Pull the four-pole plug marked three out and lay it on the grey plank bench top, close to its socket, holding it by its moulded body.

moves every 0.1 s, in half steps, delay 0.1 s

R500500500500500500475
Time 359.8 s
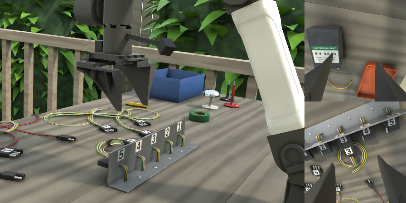C513 R496544432502600498445499416075 L413546309501600500444500417075

R502504509500498500500
R502510523501492502500
R501524532501486502500
R500542533501484502500
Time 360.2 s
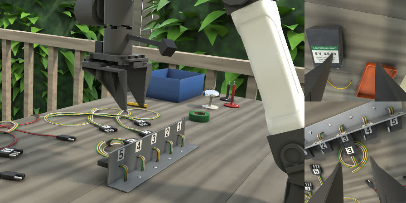C513 R496545434501600499448499415050 L413546309501600500444500417075

R499554526501482502500
R499558516501484502500
R500546510503488500500
R502530506502494499500
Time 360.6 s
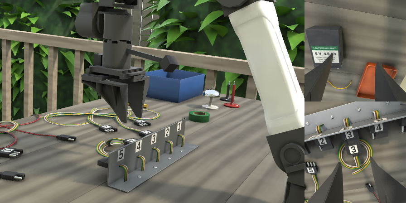C513 R495553438499600500457500410050 L413546309501600500444500417075

hold
hold
R503510500
R504524502499498498500
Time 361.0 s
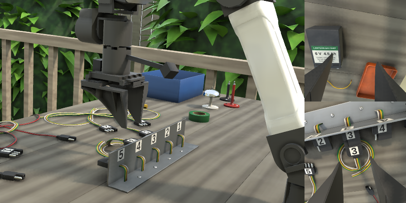C513 R495555438499600500458500409050 L413546309501600500444500417075

R507540502
R506548501
R504548499
R503540500
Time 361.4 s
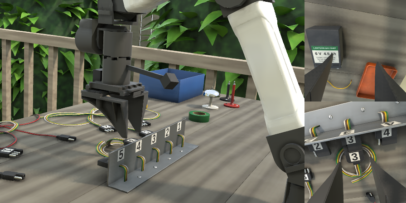C513 R496562438500600500459500409050 L413546309501600500444500417075

R503532500
R500522500
hold
hold
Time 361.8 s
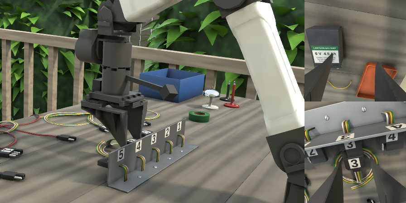C513 R496565438499600500459500409050 L413546309501600500444500417075

R504506499
R504506499499500498460
R503506500499500498460
R502506499500500500463
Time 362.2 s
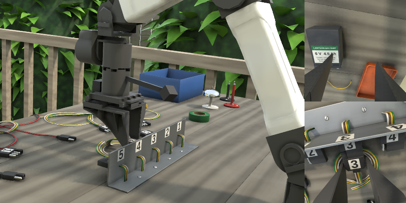C513 R496566438500600500459500409032 L413546309501600500444500417075

hold
R494504505501500502500
R451500527512500519500
R392488556524498545500
R320460596542496576500
R243418637562494611500
R163340672585488652500
R115276691601486680500
R194316656585490652500
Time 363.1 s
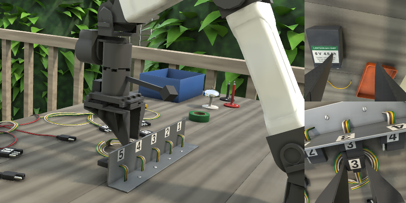C513 R494565439496600502460500408032 L413546309501600500444500417075

R299376609562496609500
R436422531521500537500
R545494463479502473500
R551526461475502464500
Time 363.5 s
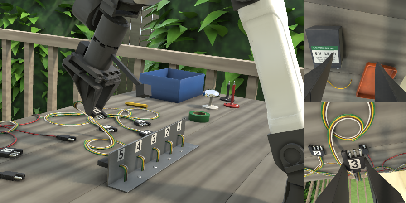C513 R474553450463590523459506409032 L413546309501600500444500417075

R531526474
R510514490493500490500
hold
hold
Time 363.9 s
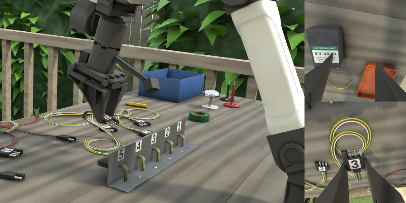C513 R480556446475596514459503409032 L413546309501600500444500417075

hold
R500502483496502491500
R502502466491502482500
R504504449485500474500
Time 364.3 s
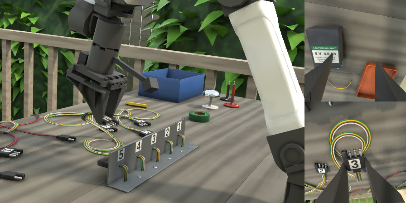C513 R480557444480597512459503409032 L413546309501600500444500417075

R505508441484500469500
R507514437482502466500
R507520437483502465500
R504530442483502465500
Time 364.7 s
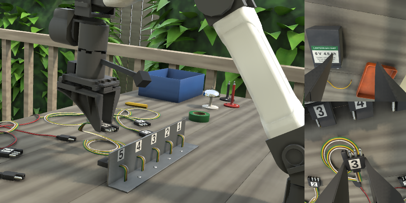C513 R482559433499600501459501409032 L413546309501600500444500417075

R501536449485500466500
R499544466484500469500
R500546480487500472500
R500544490490502480500
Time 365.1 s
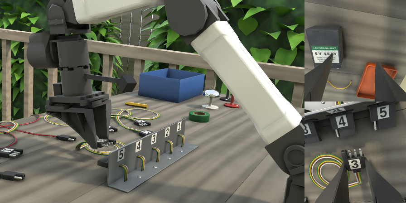C513 R482566426517598492459500409032 L413546309501600500444500417075

R501540494
R499532496
R499524498
hold
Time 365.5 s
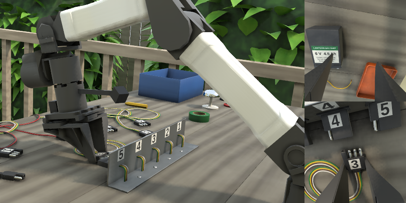C513 R482570426522597490458500409032 L413546309501600500444500417075

hold
R500516497499500498518
hold
hold
hold
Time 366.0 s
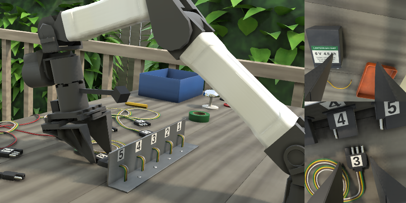C513 R482570428523597492458502409050 L413546309501600500444500417075

R495512486497500502500
R493494488499500508500
R493470488502500516500
R491440492507500522500
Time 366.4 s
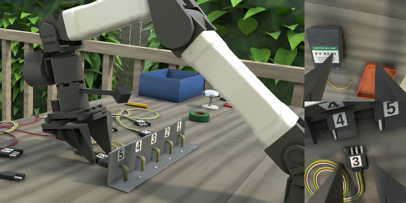C513 R482570427520598492458501409050 L413546309501600500444500417075

R489416496512500529500
R488410497513500530500
R491420494511500527500
R495448494
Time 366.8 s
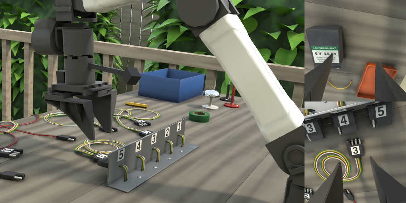C513 R481555427503600499458501409050 L413546309501600500444500417075

hold
hold
hold
hold
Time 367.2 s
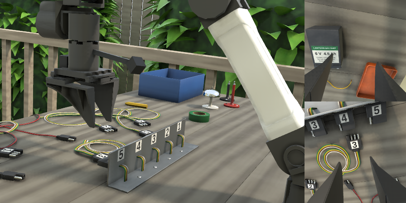C513 R481552427501600500458500409050 L413546309501600500444500417075

hold
hold
hold
hold
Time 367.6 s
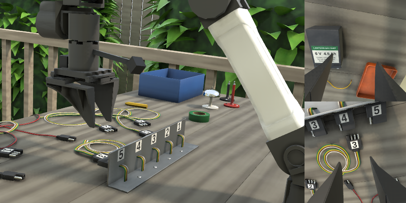C513 R481552427501600500458500409050 L413546309501600500444500417075

hold
hold
hold
hold
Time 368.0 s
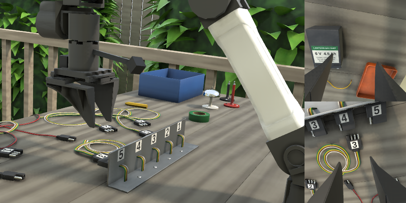C513 R481552427501600500458500409050 L413546309501600500444500417075

done
